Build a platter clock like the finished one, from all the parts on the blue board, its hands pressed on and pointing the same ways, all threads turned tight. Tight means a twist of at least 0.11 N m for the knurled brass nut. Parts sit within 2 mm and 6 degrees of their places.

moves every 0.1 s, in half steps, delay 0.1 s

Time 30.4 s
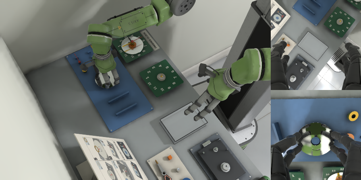C561 R468754407500600500446500584067t519459647i518542647m482543647r482456647e533689449 L548711364461591514536502593126t518574647i518426647m482426647r482574647e624700392

R504478501
R502490502
hold
R500498500
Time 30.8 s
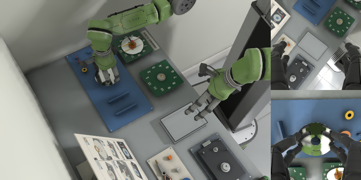C561 R468750407500600500446500584067t519459647i518542647m482543647r482456647e533688449 L549711365460591514536502593126t518574647i518426647m482426647r482574647e624700392

hold
hold
R508476502500494500500
R520456502500488500500
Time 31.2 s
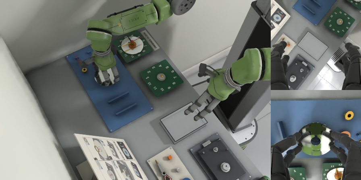C561 R468750407500600500445500584067t519459647i518542647m482543647r482456647e533688449 L549711364461591514536502593126t518574647i518426647m482426647r482574647e624700392

R550460504500484500500
R583474504500480500500
R605488504500478500500
R617498504500476500500
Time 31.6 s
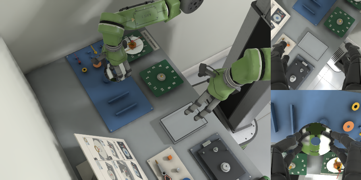C561 R481742407499600499435500576067t519459647i518542647m482543647r482456647e541689452 L549711364461591514536502593126t518574647i518426647m482426647r482574647e624700392

R621504507502476498500
R619504507502478498500
R615504504500478498500
R609506505500480498500
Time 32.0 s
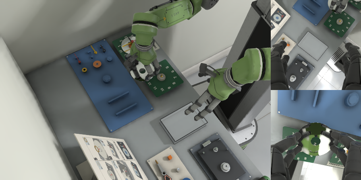C561 R506742408499600500423499563067t519459647i518542647m482543647r482456647e559693461 L549711364460591514536502593126t518574647i518426647m482426647r482574647e623700392

R587514505500484498500
R558522503500490498500
R528532501500494498500
R510536502
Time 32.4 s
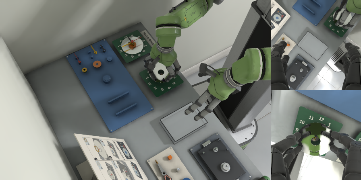C561 R522746409499600500416499555067t519459647i518542647m482543647r482456647e568695469 L549711365460591514536502593126t518574647i518426647m482426647r482574647e623700392

R502528500
R500514500
R500504500
hold
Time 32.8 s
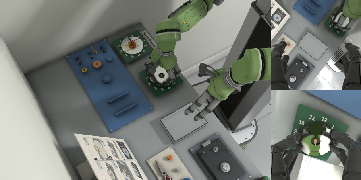C561 R523751409500600500416500555067t519459647i518542647m482543647r482456647e569697470 L549711364461591514536502593126t518574647i518426647m482426647r482574647e623700392

hold
hold
R502502502
R502506502
